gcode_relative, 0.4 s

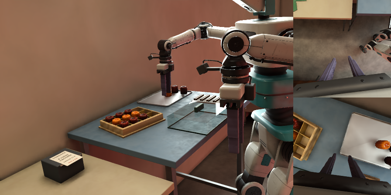R 447 -371 87, 5 0 -100, -51 -86 -2, 50. L 363 490 168, 0 0 -100, -51 -86 0, 50. Base. Camera 597 1148 508, -2 -96 -28, -99 5 -10

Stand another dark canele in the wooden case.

T1 G91 G1 X-48.7 Y-80.1 Z-0.7 A0.3 B1.0 C-8.0 S49.7
